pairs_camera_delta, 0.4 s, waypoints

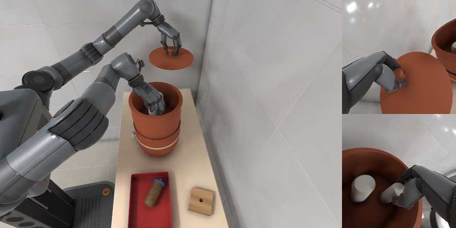R -75 -23 804, -1 67 74, 86 39 -34, 39, tips 16 20 123, 26 76 125, 6 75 124, -14 43 56. L 0 -321 947, 7 70 71, -91 -24 33, 19, tips 17 -29 123, 25 -65 125, 6 -64 124, -14 -58 121. Camera 908, 2 -68 -74

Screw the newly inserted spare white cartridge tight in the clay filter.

R: position x=-1 y=-3 z=-3 rotation rx=+0.1 ry=-0.1 rz=-0.1 grip=-3 thumb thumb_x=+0 thumb_y=-1 thumb_z=+0 index index_x=+0 index_y=+1 index_z=+0 middle middle_x=+0 middle_y=+1 middle_z=+0 ring ring_x=+0 ring_y=-1 ring_z=+0 | L: position x=-1 y=-2 z=-2 rotation rx=+0.1 ry=-0.1 rz=-0.3 grip=-14 thumb thumb_x=+7 thumb_y=-37 thumb_z=-16 index index_x=-2 index_y=+25 index_z=-10 middle middle_x=+0 middle_y=+15 middle_z=-7 ring ring_x=+0 ring_y=+0 ring_z=+0
